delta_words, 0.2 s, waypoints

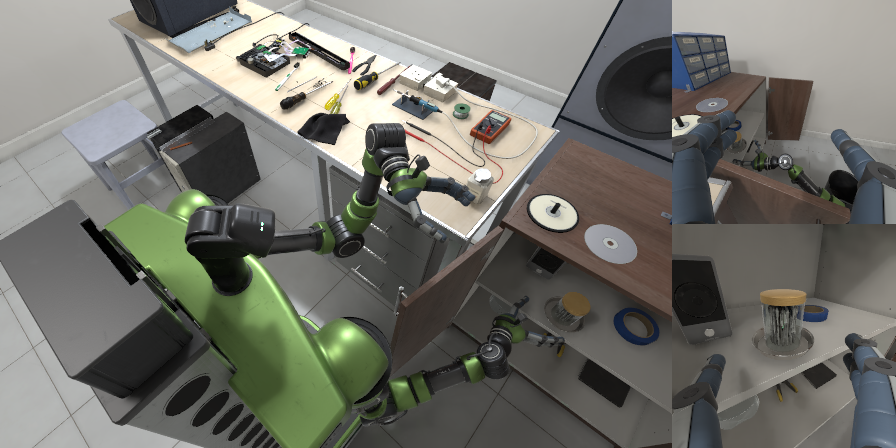R 577 1085 421, 94 18 28, 30 -10 -95, 126, tips 0 -75 146, 12 74 147, -12 74 147. L 222 615 468, 78 24 -58, -60 0 -80, 104, tips 0 62 145, 12 -60 147, -12 -60 147. Camera 1583, -3 80 59, 100 4 0

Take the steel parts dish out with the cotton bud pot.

R right 6 down 2 away 2 tipaway 0 L open 1t500500500i500500500m500500500
